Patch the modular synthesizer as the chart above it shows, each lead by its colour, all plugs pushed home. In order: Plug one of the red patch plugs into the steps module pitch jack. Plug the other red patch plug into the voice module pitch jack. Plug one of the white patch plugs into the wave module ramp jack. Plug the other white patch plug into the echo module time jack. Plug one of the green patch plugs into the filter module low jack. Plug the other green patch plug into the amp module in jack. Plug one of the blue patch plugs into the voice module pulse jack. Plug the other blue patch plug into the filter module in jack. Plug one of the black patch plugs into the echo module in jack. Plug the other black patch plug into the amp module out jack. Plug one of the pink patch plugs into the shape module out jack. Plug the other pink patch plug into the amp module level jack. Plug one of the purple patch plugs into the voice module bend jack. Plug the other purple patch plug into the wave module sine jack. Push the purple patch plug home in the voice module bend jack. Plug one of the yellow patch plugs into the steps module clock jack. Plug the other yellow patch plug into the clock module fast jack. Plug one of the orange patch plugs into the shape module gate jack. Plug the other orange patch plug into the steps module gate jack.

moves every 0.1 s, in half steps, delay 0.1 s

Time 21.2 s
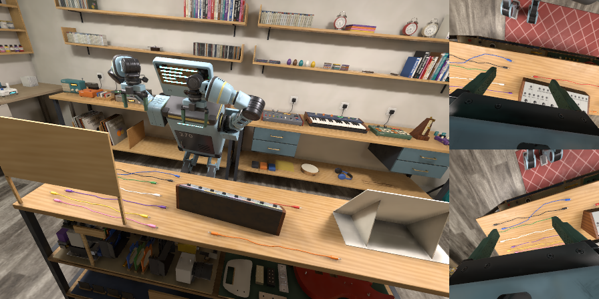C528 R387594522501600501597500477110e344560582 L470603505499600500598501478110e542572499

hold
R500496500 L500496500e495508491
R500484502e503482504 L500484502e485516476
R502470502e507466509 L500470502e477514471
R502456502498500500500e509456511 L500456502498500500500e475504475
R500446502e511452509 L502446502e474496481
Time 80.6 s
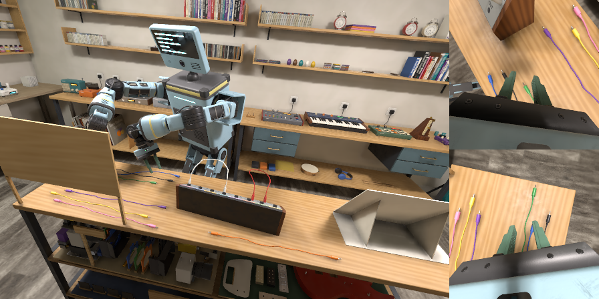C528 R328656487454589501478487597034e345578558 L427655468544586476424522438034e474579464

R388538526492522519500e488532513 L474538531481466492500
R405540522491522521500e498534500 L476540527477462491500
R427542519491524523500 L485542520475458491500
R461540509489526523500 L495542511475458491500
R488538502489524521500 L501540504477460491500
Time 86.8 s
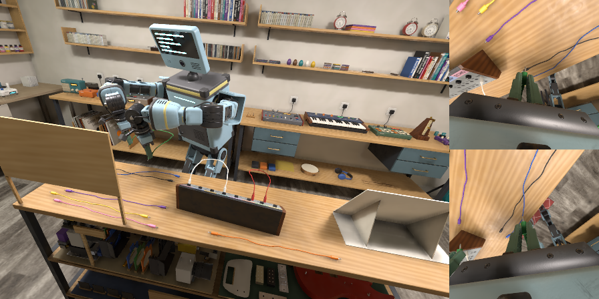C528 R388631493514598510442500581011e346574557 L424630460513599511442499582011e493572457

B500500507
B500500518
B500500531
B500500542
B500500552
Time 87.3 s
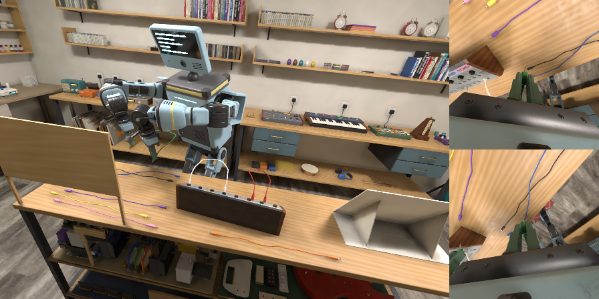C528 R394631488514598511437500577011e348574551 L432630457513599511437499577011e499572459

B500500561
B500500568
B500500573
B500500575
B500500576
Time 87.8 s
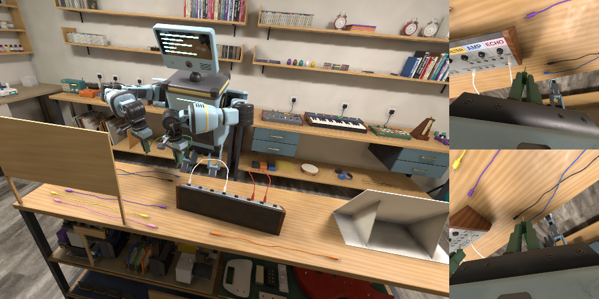C528 R422631471510598515418500557011e362574517 L467630452509599514418499557011e533572473

L500500500 B500499576
B500499573
B500500568
B500500560
B500500552
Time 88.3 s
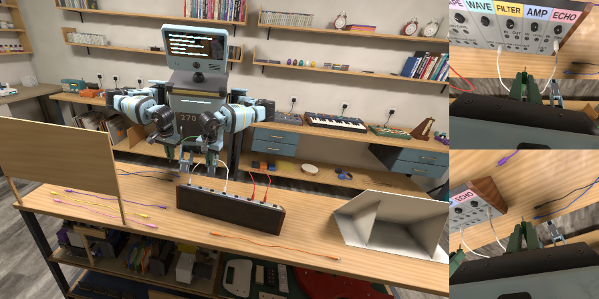C528 R453631463506598517406500533011e382574491 L501630457505599516406499534011e559572494

B500500542
B500500530
B500500518
hold
hold
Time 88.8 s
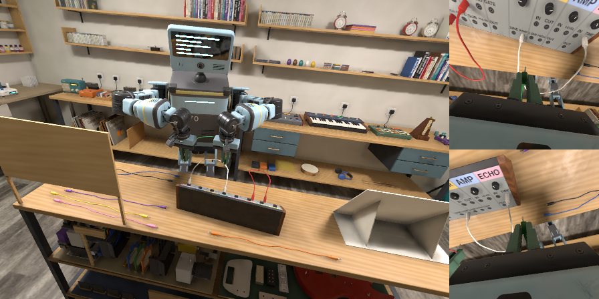C528 R465631462504598517403500524011e391574483 L513630461503599517403499524011e567572504

L498504500 B500500500
R498500500 L497524496
R496500500 L495548491
R492502499500502500500 L491570489502502500500
R490502499 L486582486e480540485
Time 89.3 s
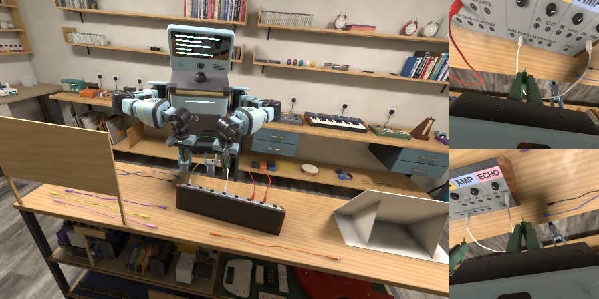C528 R464631462504598517403500524011e390574483 L512639459503598517403499524011e565577502

R492502499 L486576484500502500500e477536487
R494500499 L490562483e479532489
L492546481e479524491
L494538481
L498518486
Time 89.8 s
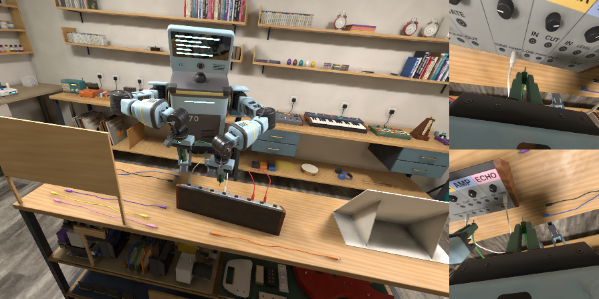C528 R462631462504598517403500525011e389575484 L510654455504598518403499525011e560584499

hold
hold
hold
hold
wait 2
L497512494500502500500
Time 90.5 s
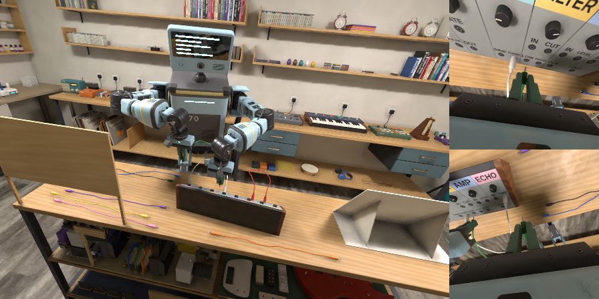C528 R462631462504598517403500525011e389575484 L509656454503598517403499525011e558586499

L496524485
L496530481
L496526481
L494524483
L496522483
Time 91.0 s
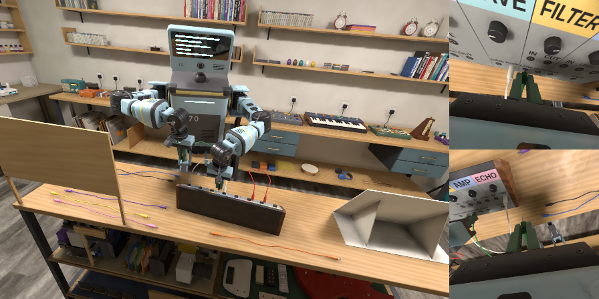C528 R462631462504598517403500524011e389575484 L509661450504598518403499526011e554589498

L496518487
L497516490496500501500
hold
hold
hold
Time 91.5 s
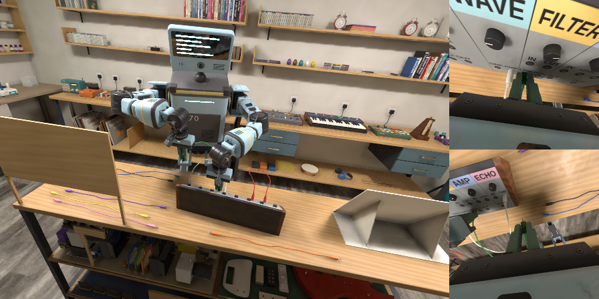C528 R462631462504598517403500524011e389575484 L509662450505598518403500526011e552591497

R499500496 L499508494
L500502500498500502510
L500500500500500502508
hold
hold
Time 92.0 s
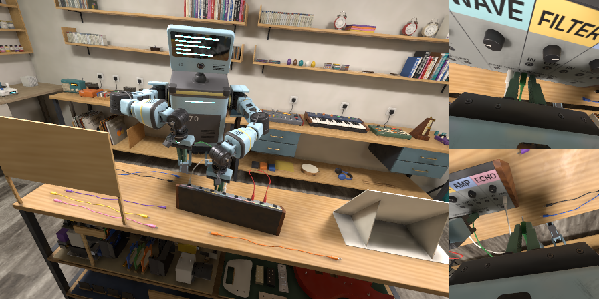C528 R462631461504598517403500525011e389575484 L508662449504598519404499526019e553591497

L500494502498500500500
L501472506
L503442510e518462504
L503412510e517446506
R506500499 L507398507e515444508
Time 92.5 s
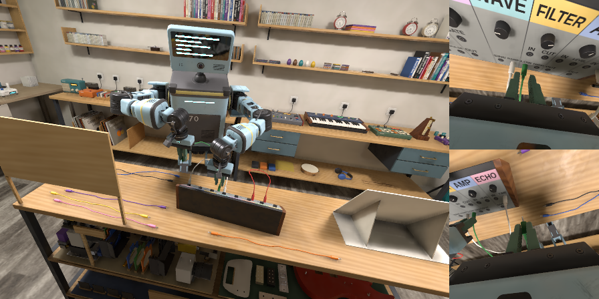C528 R462631462504598517403500525011e389575484 L509653451504598517403499526019e556587498

R535504494 L527408493e517454510
R568508488 L553428482e521466511
R597510482 L576456473e523480511
R610510477 L587474468
R606524477 L589484469
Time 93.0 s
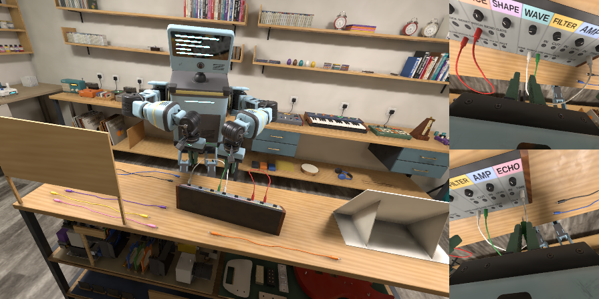C528 R481633458504598518403500524011e409576482 L524633446504598518403499526019e562575501

R590542475 L582488470
R552560474 L561492479
R515568474e532534504 L538496489
R495562473e514530502 L517500496
R491544475 L504500499
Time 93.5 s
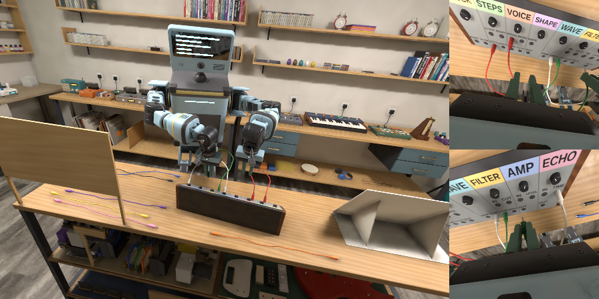C528 R493646452504598517403500524011e426584483 L538631441504598518403499526019e565576502

R494522483
hold
hold
hold
hold
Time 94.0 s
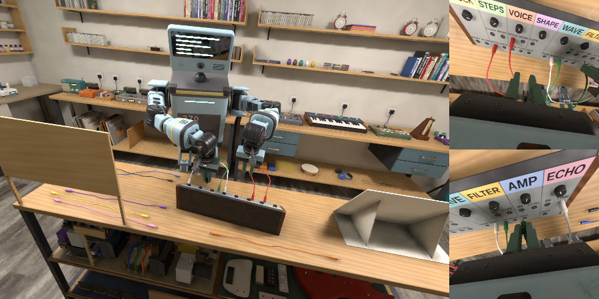C528 R493651449504598517403500524011e427587484 L538631441504598518403499526019e565576502

hold
hold
R500502498
R499512492500502502500
R496522485
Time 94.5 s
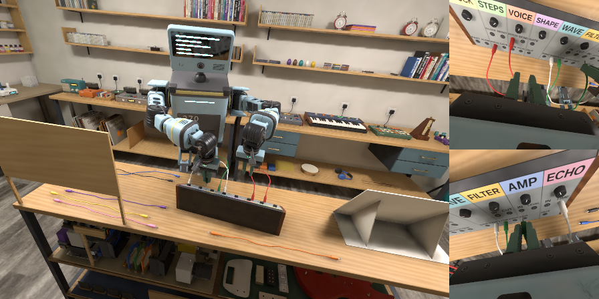C528 R492651448504598517403500525011e428588484 L538631441504598518403499526019e565576502

R496526481500502502500
R494524481
R496524483498500500500
R494524483496500500500
R496522485
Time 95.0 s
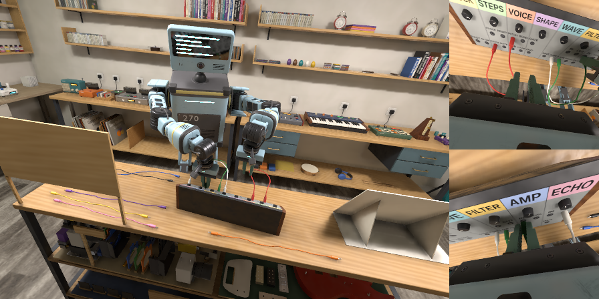C528 R491656445503598517403499525011e431591485 L538631442504598518403499526019e565576502

hold
hold
hold
hold
R499508494
R500502500498500500510
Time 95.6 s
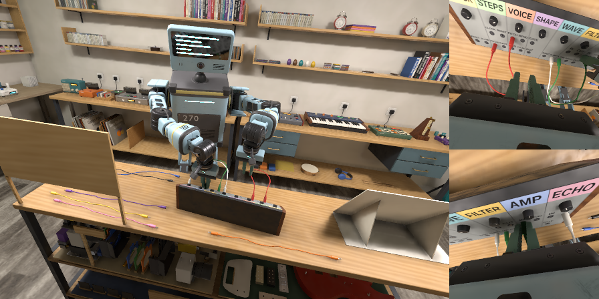C528 R491656445504598517403499525011e432592485 L538631442504598518403499526019e565576502

R500500500500500500508
hold
hold
R502494502
R501472506
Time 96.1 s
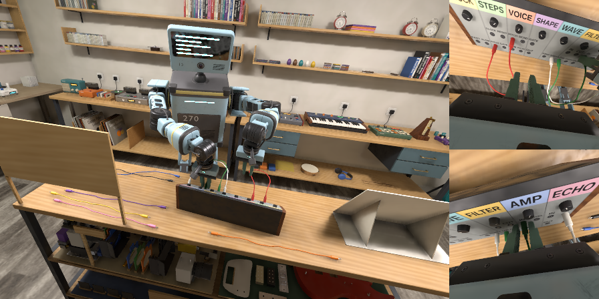C528 R492656445504598517403499525019e431591485 L538631441504598518403499526019e565576502

R503444510
R503416510e488448497
R503404508e494440499
R501414504e498452502
R500440502e500472504
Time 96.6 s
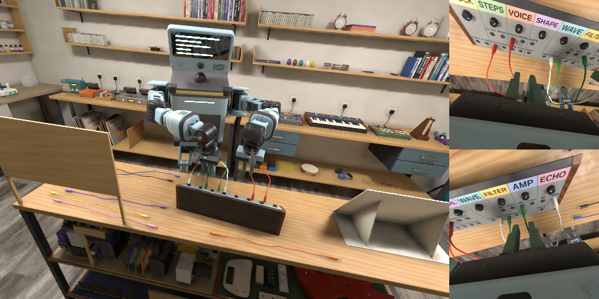C528 R492637447504599517403499525019e428581484 L538631441504598518403499526019e565576502

R498466500e502482502
hold
hold
hold
B500500499
B499497491
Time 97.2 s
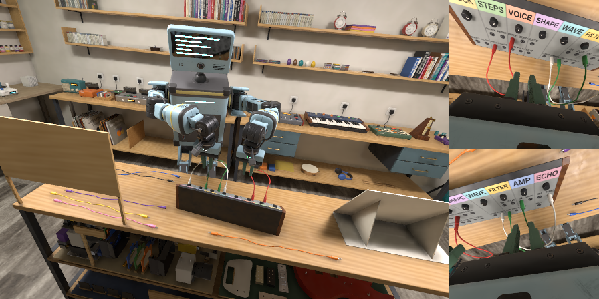C528 R492631447503598517403499525019e428577485 L538631441504598518403499526019e565576502

R500500500 B497491476
B495484459
B494479445
B493476437
L498500500 B492475434
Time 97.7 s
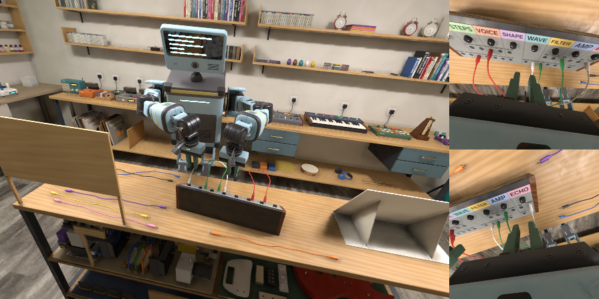C528 R471631447505598516407499536019e412577491 L516631436506598517407499537019e550576493

B492476436
B493479443
B494483455
B496489470
B499495486
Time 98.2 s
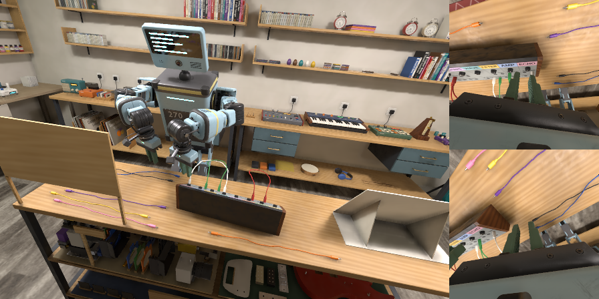C528 R426631453509598515418499557019e378577511 L467631432510598515418499558019e513576480

hold
hold
hold
hold
hold
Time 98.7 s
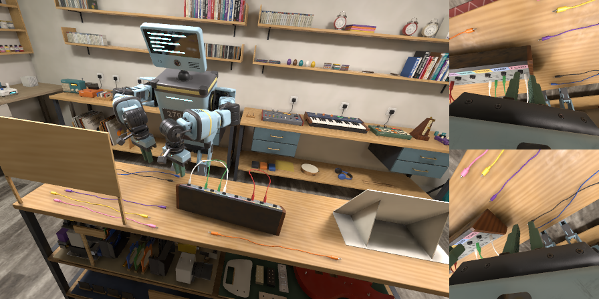C528 R425631453509598515418499558019e378577511 L466631432510598515419499558019e512576479

hold
hold
R500500498497506506500 L500500498494488497500
R496500498495512511500 L500500498487476494500
R496500500490516515500 L502500496479466491500
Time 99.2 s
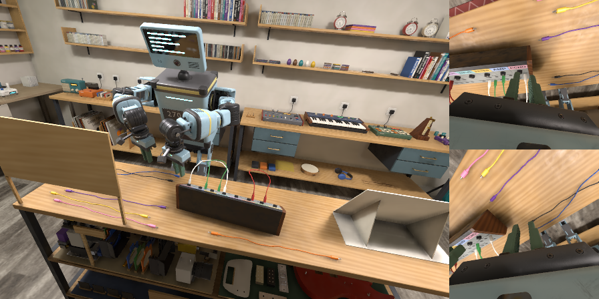C528 R424631453508599514420498559019e378577511 L465631432510598514417501556019e513576479

R494502499488518519500 L502502496477460491500
R484506502489520521500 L500504504475456491500
R469510510489520521515 L496510514475456489515
R443518521489520521500 L490518531475456489500e508486503
R422528531490520519500 L484526548475458489500
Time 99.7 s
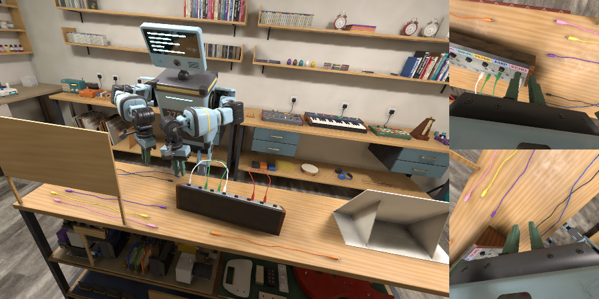C528 R420632454492600504432491573027e375573512 L465632433517599497404517520021e517574480

R404536541490518519500e415486522 L480534562477460491500
R394538545490516517500e412488525 L479538570481462492500
R391540547492516517500e413492532 L479540574481462492500
R389544547492518517500e419498534 L477540574481464492500
R389542547492518517500e425498537 L477540574481464492500
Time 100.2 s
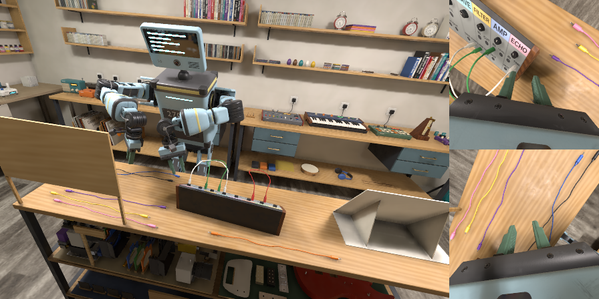C528 R392643467473596497449488585034e349570520 L460643451530594484406526476034e514573480

R389540547492516517500e429502540 L477538574479464491500
R391540549492516517500e435506540 L479540576481464492500
R391540549492516517500e438506543 L479538574481462492500
R391540547492516517500e442508543 L479540574479462491500
R391542547492516517500e444514543 L479542576479464491500
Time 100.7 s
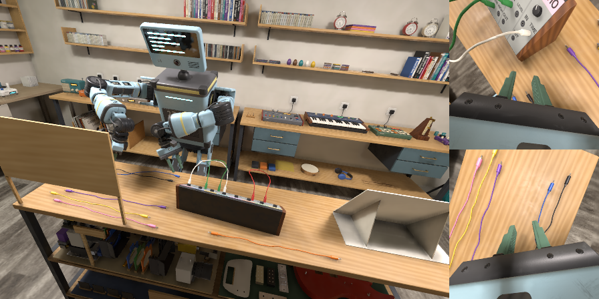C528 R364653479459591494463489592034e334571530 L454652469542588479420525445034e503576479

R391542547490518517500e444524547 L477538576479464491500
R393542547490518517500e445540550 L479540574479462491500e424526513
R415540538490518519500e462546534 L485540559477458491500e425516517
R440542525489520521500e482552516 L491542539477456491500e438524516
R468540512489520521500e503548492 L498540520477456491500
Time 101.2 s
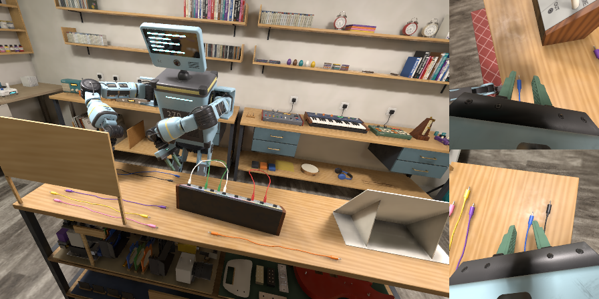C528 R337664491444582494480493598034e320579542 L449663489557580479447516417034e483584482

R488536502489520521500 L501536506477458491500
R498530502492516517500 L504530502481464492500
R500520500492512513500 L502522502485474494500
R500510500 L500512502
R500504500500502502500 L500504500498496500500
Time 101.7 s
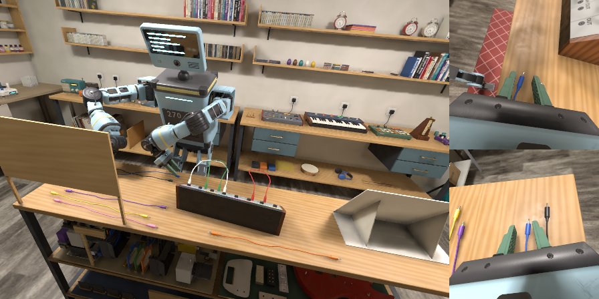C528 R332673493429571498497500600034e324589537 L449672492569571487481500402034e474593486

hold
hold
R500500500
hold
hold
R500502502500506500485 L500502502500510500485
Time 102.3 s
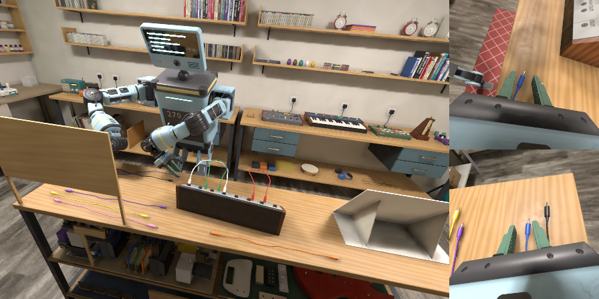C528 R332673493429571498497500600034e324589537 L449672492569571487482500402034e474593485

R498504504500512500500 L500504502500520500500
R498504504500516500500 L500506502500528500500
R498506504500518500500 L500508502500530500500
R500508504500516500500 L500510502500528500500
R500512504500514500500 L498512502500522500500
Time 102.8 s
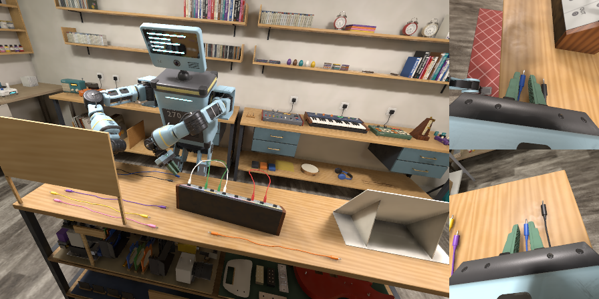C528 R332675494430571508511500599019e326592535 L449674492564571471459500409019e473592486

R500520502 L498520500500512500500
R500526500 L500526500e489512507
R500518500 L500518500
hold
L500502502500500500500
